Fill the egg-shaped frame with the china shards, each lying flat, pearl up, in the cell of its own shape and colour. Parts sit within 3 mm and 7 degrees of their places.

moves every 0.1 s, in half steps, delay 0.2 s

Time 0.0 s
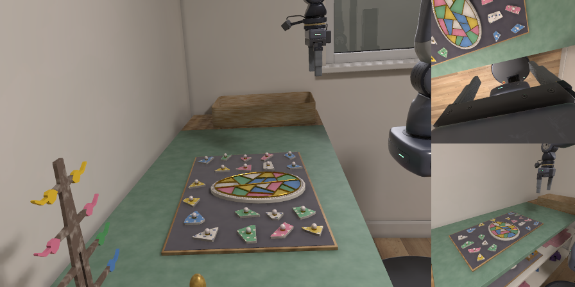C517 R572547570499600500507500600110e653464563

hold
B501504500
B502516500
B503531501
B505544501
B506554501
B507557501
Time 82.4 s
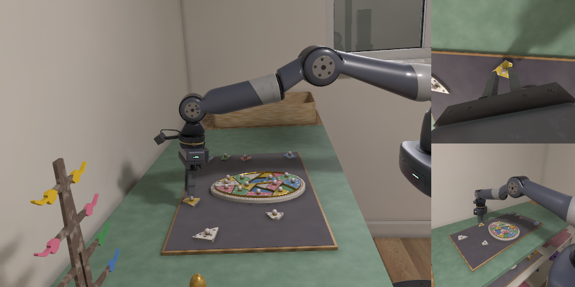C517 R474614512486599496471500596024e564534518

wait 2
R501512502
R501524502498500501500
R502522503
R504510503500500500476
R503504501
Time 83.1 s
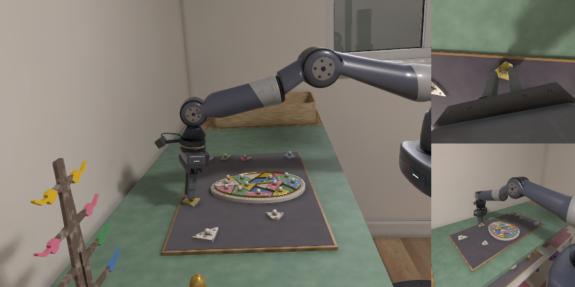C517 R474617512486599496471500596024e564535518

hold
hold
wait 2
R501496502
R506480503500502500500
R514460508500508500500
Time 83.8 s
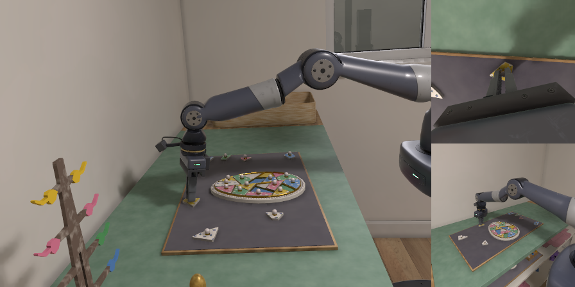C517 R474619512486599496471500596011e563536518

R531452519500522500500
R553458534500538500500
R579472547500554500500
R599484559500566500500
R610494567500576500500
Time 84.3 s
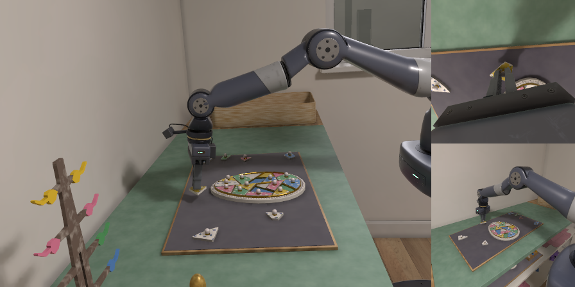C517 R481611516485599499488500599011e568521519

R614500569499578498500
R619500569499580498500
R617500570499580498500
R608502563501574497500
R594508553501564497500
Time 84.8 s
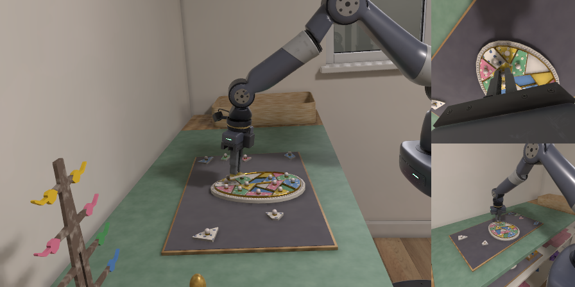C517 R509609534487599507554501584011e583496526

R561514535500542500500
R531520519500520500500
R513516507
R504510503500502500500
hold
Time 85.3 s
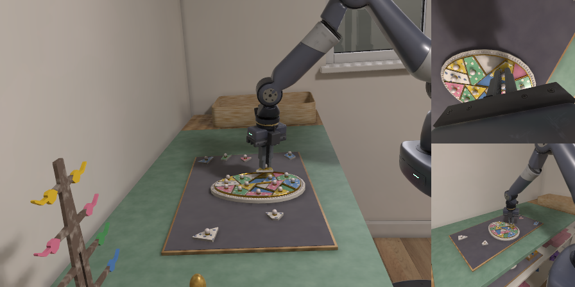C517 R530611546492599512587501550011e590489531

hold
hold
R502504499
R502510499501500497500
R502512499
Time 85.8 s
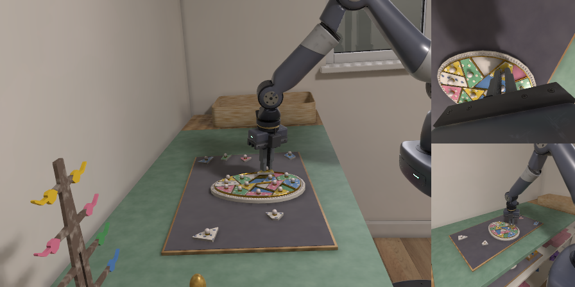C517 R530613546492599512587501549011e589490531

R502510499500500500500
R502506499
R503502501500500500513
R500500500
hold
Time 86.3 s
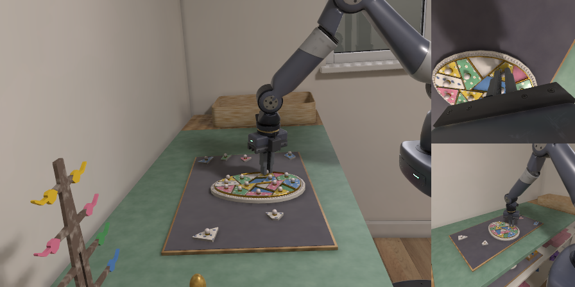C517 R530616546493599513587500549011e587492531

hold
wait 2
R500486509500498500500
R497474520500494500500
R489472545497482499500
R482478574495472496500
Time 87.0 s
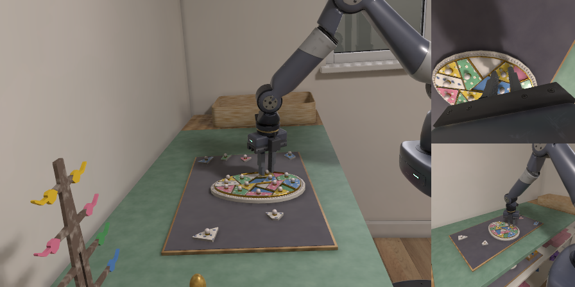C517 R530615546493599513587500549024e587492531

R476490600495462491500
R469496618495454491500
R468500623493452492500
R469500620492454493500
R474502606493460495500
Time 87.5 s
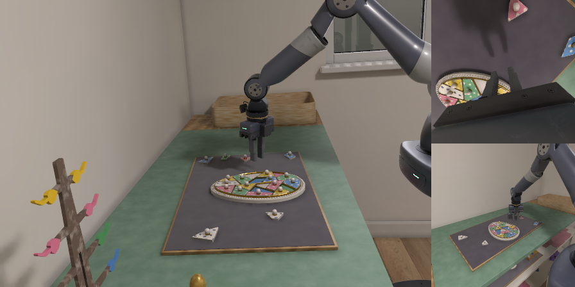C517 R525611565495600508572498569024e587496544

R480502587495466496500
R487508555497478499500
R492514527500488500500
R498512508
R501510502
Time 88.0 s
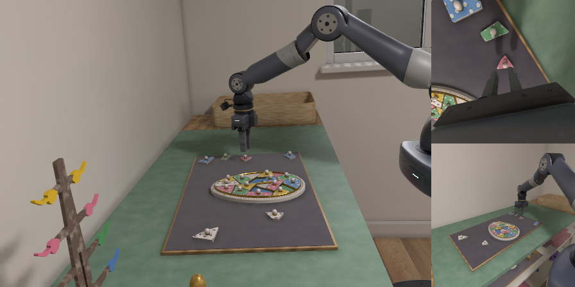C517 R517612593499600501542500591024e582510559

hold
hold
hold
R502512499
R502524499
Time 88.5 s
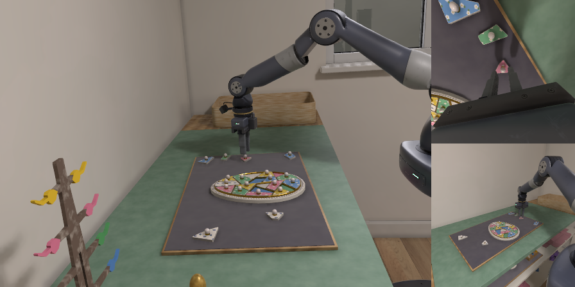C517 R517614595499600501540499592024e581512560

R502522499
R500512500500500500476
R500504500
hold
hold
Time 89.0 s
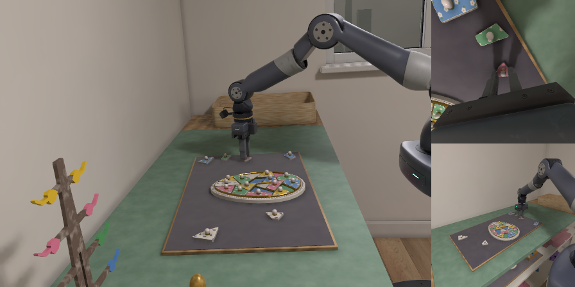C517 R516619595500600501540499592019e580515561

hold
hold
hold
hold
R502496499
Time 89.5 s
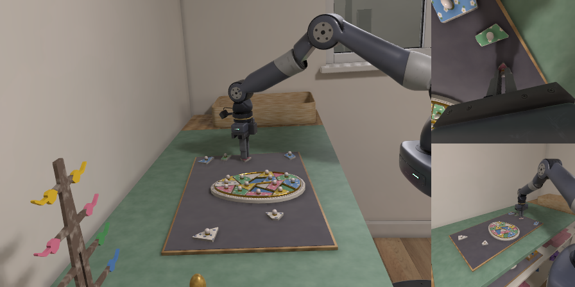C517 R516619595500600501540499592010e580515561

R504480495500504500500
R507460492500512500500
R510452481500528500500
R515460466500546500500
R523472451500564500500
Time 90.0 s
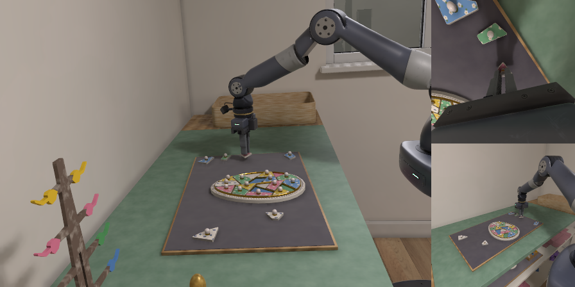C517 R517614594499600501546499589011e581512560

R528486443500578500500
R529494441500584500500
R528498439500584500500
R529498438500586500500
R529498438500586500500
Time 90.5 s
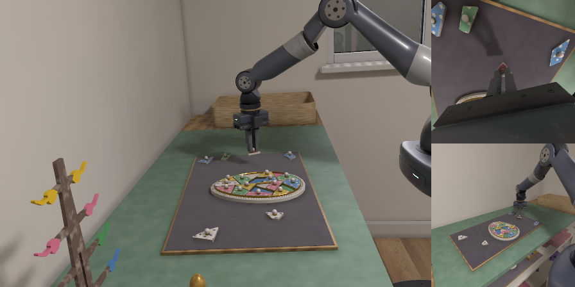C517 R523609580500600501591500541011e586501552

R530498440498586501500
R529498438498588501500
R529498441500584500500
R528498439500586500500
R528500439500584500500
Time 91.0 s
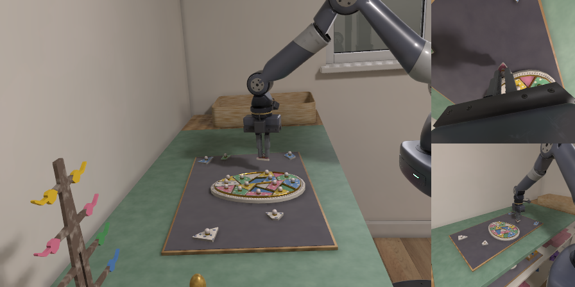C517 R531609563500600501593500463011e589493544

R527500441500582500500
R526502451500570500500
R520504462500556500500
R512512477498534501500
R505518488498518501500
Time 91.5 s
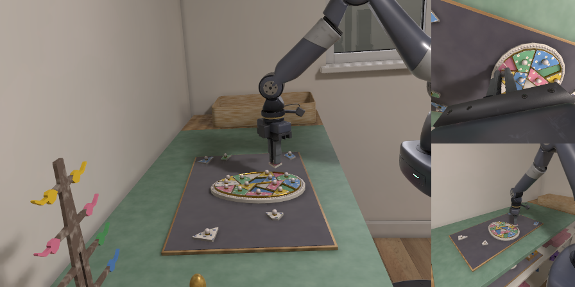C517 R538609548500600501545501411011e593487536

R503516496500506500500
R502510499
hold
hold
hold
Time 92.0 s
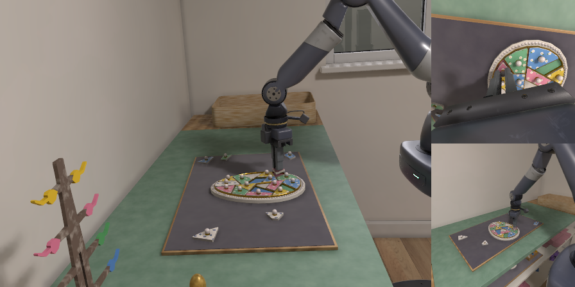C517 R539613545500600500534500406011e591488534

R501504502500506500500
R503510501500512500500
R503512501
R501510502
R500506500
R502504499501500502513
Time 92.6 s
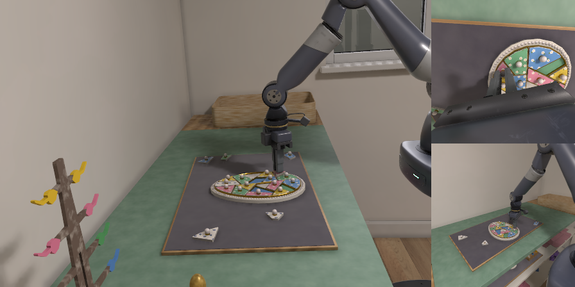C517 R539615545500600500529500404011e590489535

hold
hold
hold
hold
hold
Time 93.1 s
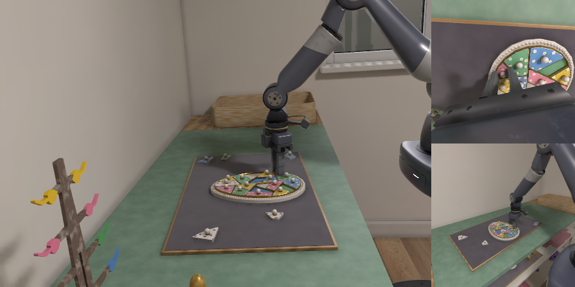C517 R539616545499600501529501404024e590490535

R501486502
R501474502
R504472507500502500500
R508480518500504500500
R517490548499510498500
R528496578500516500500
R535498604500520500500
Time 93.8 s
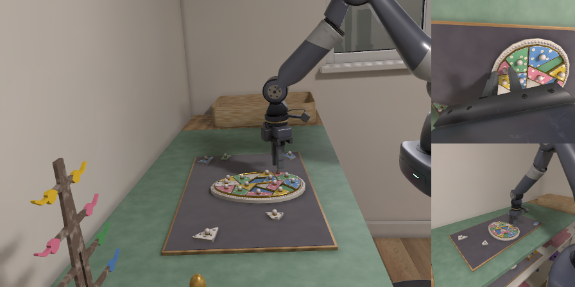C517 R539611547499600501528501404024e593487535

R540498617500522500500
R541500623500524500500
R541500623500526500500
R537500608500522500500
R531502588502518499500
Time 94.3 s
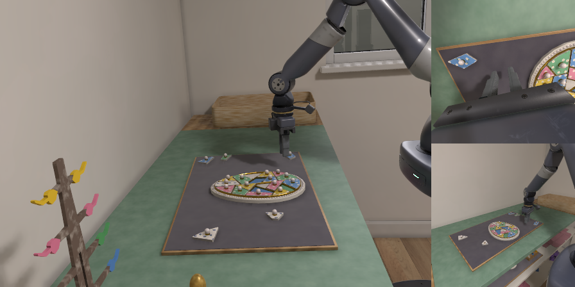C517 R549611575500600500509500400024e598488550

R520508557502512499500
R509512529
R503514510
R501510502
hold
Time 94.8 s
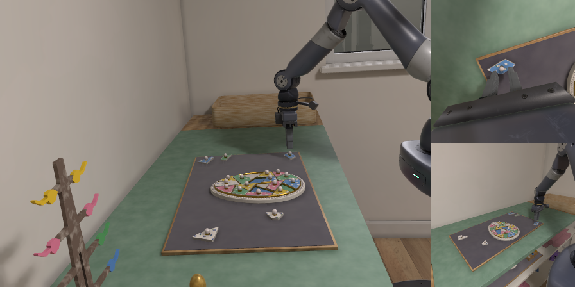C517 R555613595500600500495500400024e601491561

hold
hold
R502512499
R502524499
R502522499
R500512500501502502476
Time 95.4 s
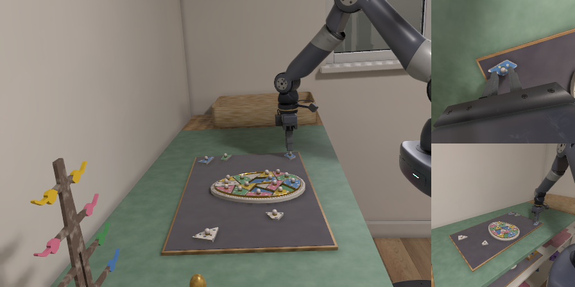C517 R555615596500600501495501400024e600492562

R500506500
R502502499500500500500
hold
hold
hold
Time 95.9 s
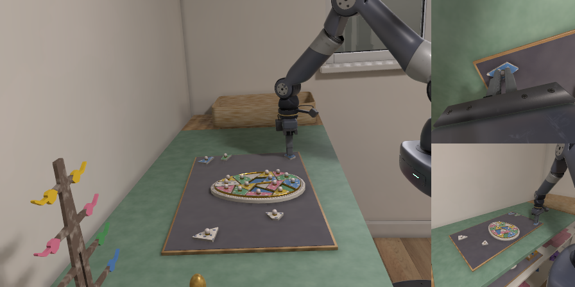C517 R555619596500600501494501400011e598494563

R501496497
R499480494500494500500
R491462484500482500500
R479454462500458500500
R468458438500432500500
R457472419500412500500
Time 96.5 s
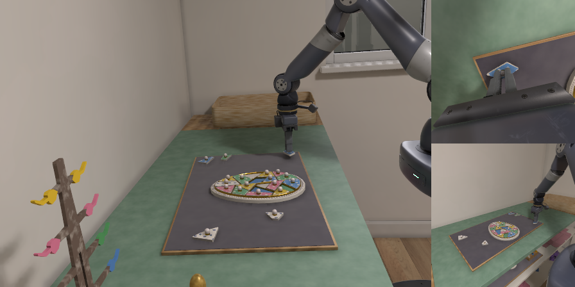C517 R554614593500600501504501400011e599492561

R451488408498400501500
R449496405498396501500
R447498406498394501500
R446500404500394500500
R449500405500394500500
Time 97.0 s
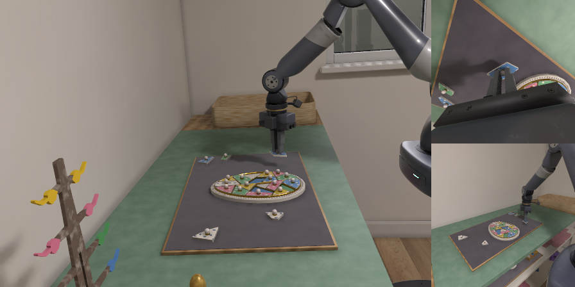C517 R541609570499600501580501440011e596488548

R449498405498396501500
R450498406498398501500
R455502415500406500500
R460506428500418500500
R475514455498446501500
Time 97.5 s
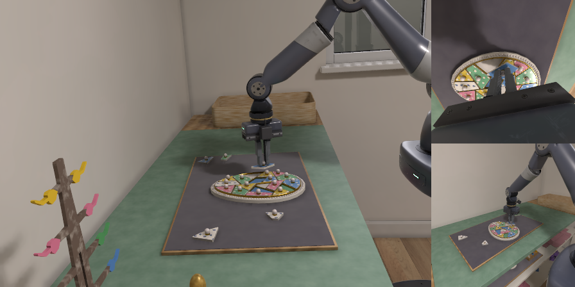C517 R527609544499600500594500533011e588491535

R487518477498472501500
R498516492
R502508499501498502500
R503502501
hold
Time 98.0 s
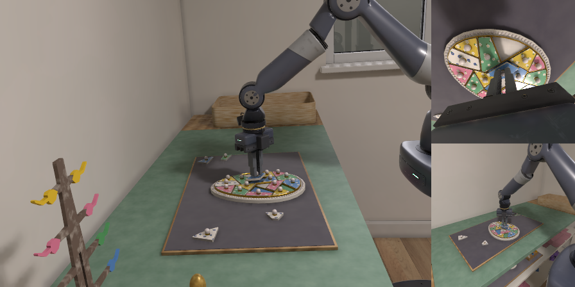C517 R522613535499600500578500563011e584496529

hold
R501504502500502500500
R501508502
R503512501
R503512501
hold
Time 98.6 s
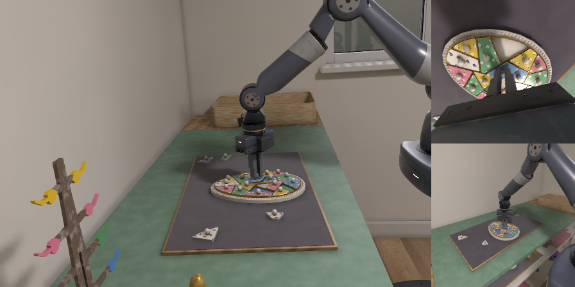C517 R522614535499600501578500563011e583496529

R501500502500500500513
hold
R502500499
hold
hold
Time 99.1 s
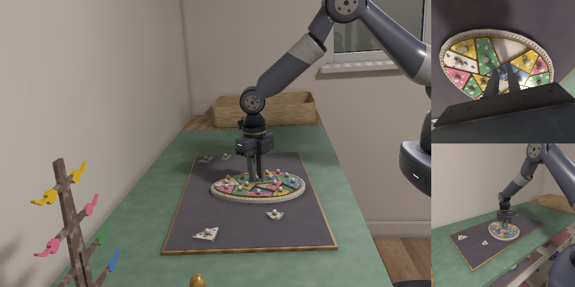C517 R522616535499600501578500563024e582497529

R501498502
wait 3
R503486501
R501474502
R499474510498496501500
R495482524498488501500
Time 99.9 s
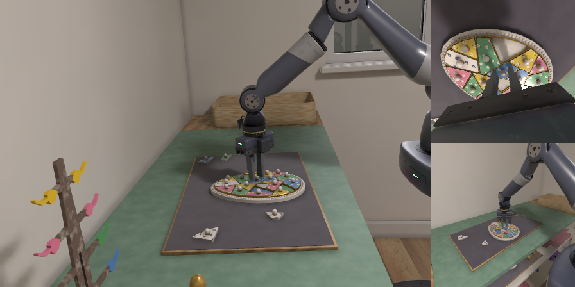C517 R522614535499600501578500563024e583497529

R482488558500472500500
R470494590499456503500
R465498613499444503500
R462500622500438504500
R459500628501434506500
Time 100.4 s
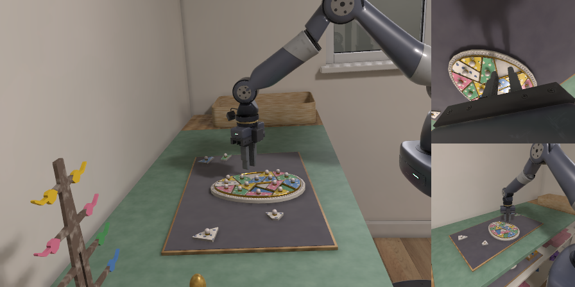C517 R517611550498600499560502580024e583498535

R458498626503436505500
R458498626503436505500
R460500621503436505500
R465500613503442505500
R470502594503452505500
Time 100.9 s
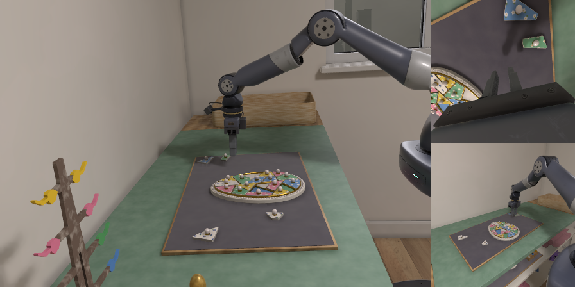C517 R505611584495600498504502600024e578512553

R480508559502468503500
R490514531503482501500
R496512509
R499508503501500502500
hold
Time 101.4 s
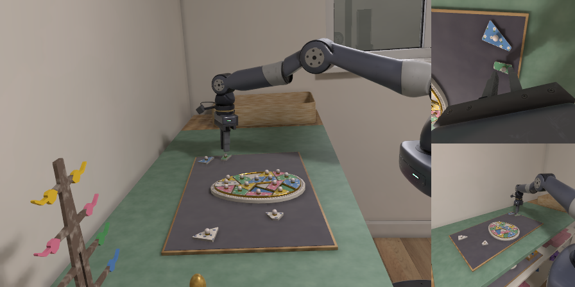C517 R499614602494600498471500596024e575532564

hold
hold
hold
R501512497
R501524497
R502522499
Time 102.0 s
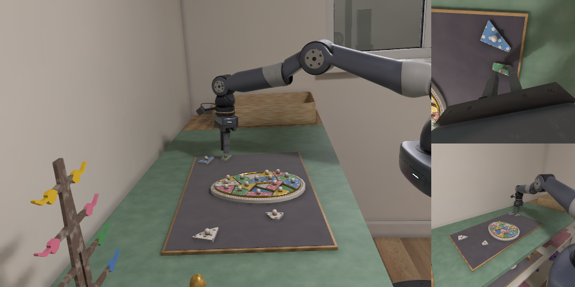C517 R499615603493600498472500596024e575533564

R502512499501498502476
hold
R502500499500500500500
hold
hold
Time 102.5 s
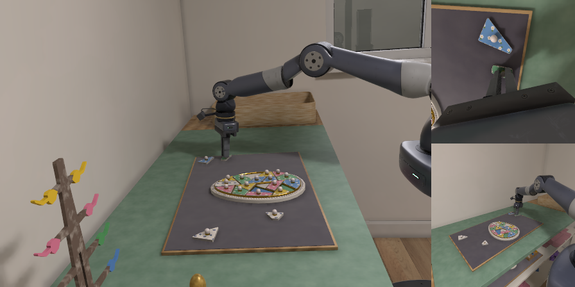C517 R499619602492600498471499596011e574535564

hold
R502496499
R504480495500498500500
R508460486500496500500
R520452462500488500500
R531458437500480500500
R544470411500472500500
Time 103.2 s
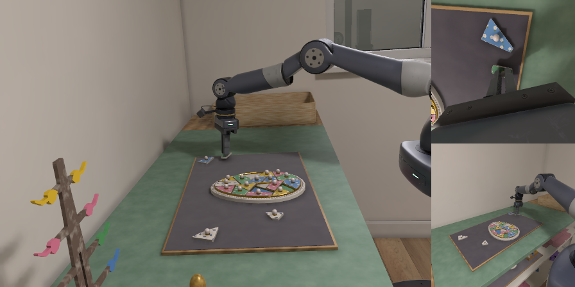C517 R499615601493600498470499595011e575531564

R553486395500466500500
R559494385500464500500
R563498378499462498500
R564498380499460498500
R561500384499462498500
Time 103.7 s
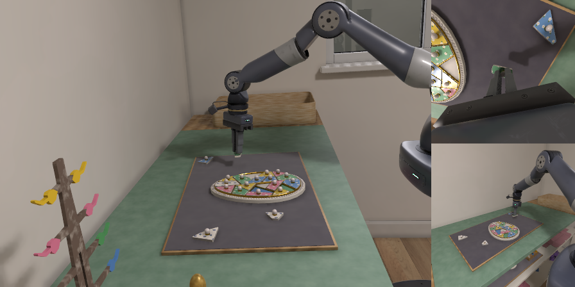C517 R511609577493600497445498584011e582505551

R560500382499462498500
R561500379499460498500
R560498382497462499500
R560498386497464499500
R554500399500466500500
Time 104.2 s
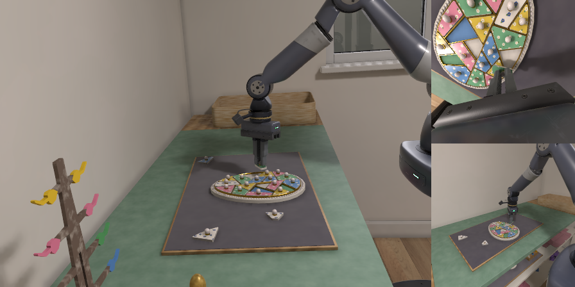C517 R526609547495600495421499561011e589490535

R545506416500472500500
R530514442499482498500
R514518472497492499500
R507516492498496501500
R503510498
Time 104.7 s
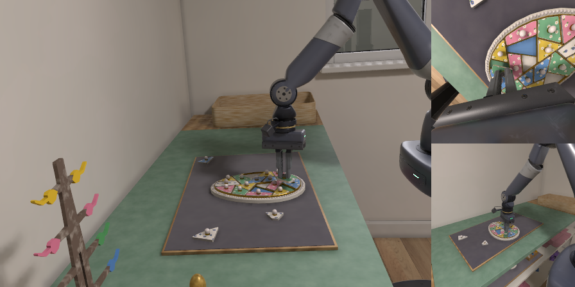C517 R540610519497600494406499533011e594485522

R501504502
hold
hold
hold
R500504500
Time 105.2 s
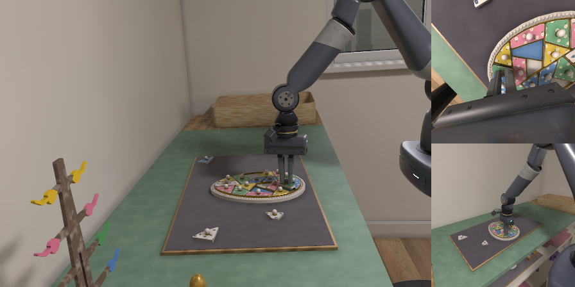C517 R541613518497600493405499531011e593486522

R500508500
R500510500
R503510501
R503508501
R503504501500500500513
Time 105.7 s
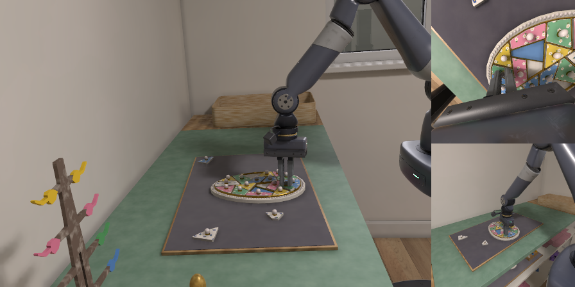C517 R541615518497600493405499532011e592487522

hold
hold
hold
R500500500
hold
hold
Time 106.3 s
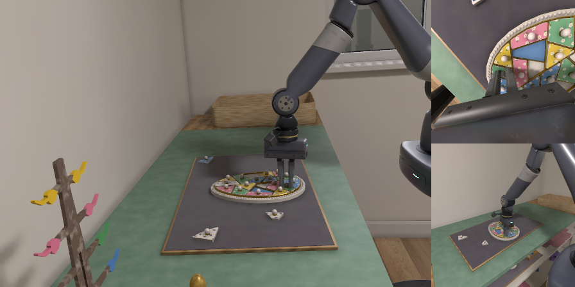C517 R541616518497600493405499532018e591488522

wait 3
R500486496500498500500
R496474484502492499500
R486472458503478501500
R475478427503462501500
R466488402505450502500
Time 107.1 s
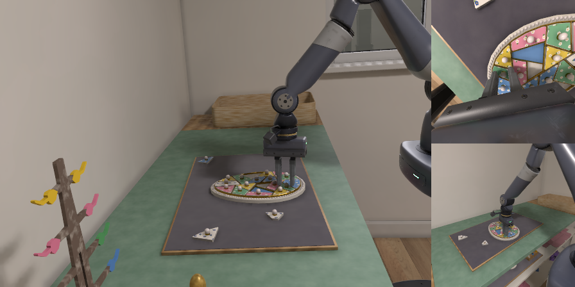C517 R540613516498600494404500529024e592487521

R463498392507444501500
R464502399506448499500
R471502415504456500500
R482508448503472501500
R493514474500486500500
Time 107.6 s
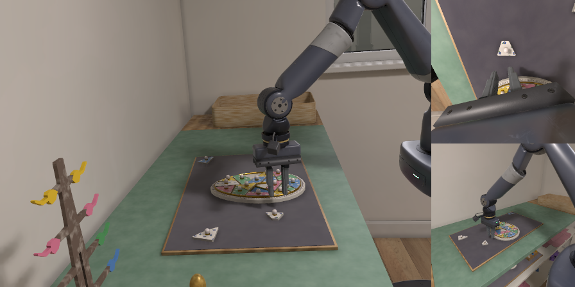C517 R531611491500600499401499485024e589492506

R498514492
R500508500
hold
hold
hold
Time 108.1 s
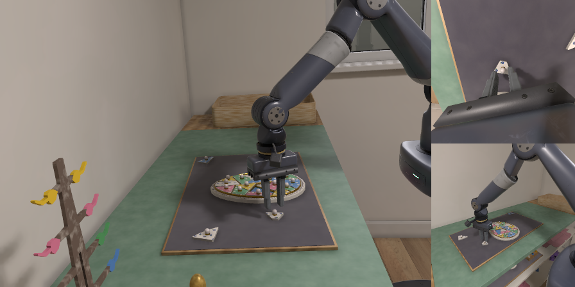C517 R528614483500600500404500471024e586496501

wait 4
R502512503
R502524503
R501522502
R501512502501500502476
R501504502
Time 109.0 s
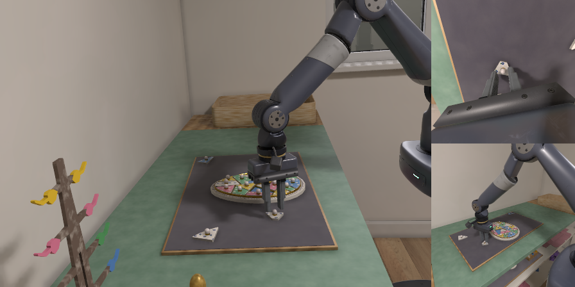C517 R528617483500600500404500471024e585497501

hold
hold
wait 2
R501496502
R501480506498506501500
R501462513498514501500
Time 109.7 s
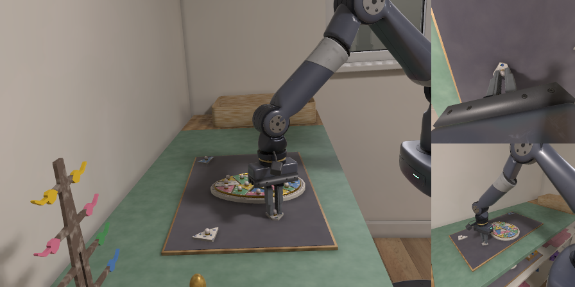C517 R528619483499600500404499471011e584498501

R500454532500536500500
R499458551500560500500
R498470570500584500500
R497486582500598500500
R496496587500602500500
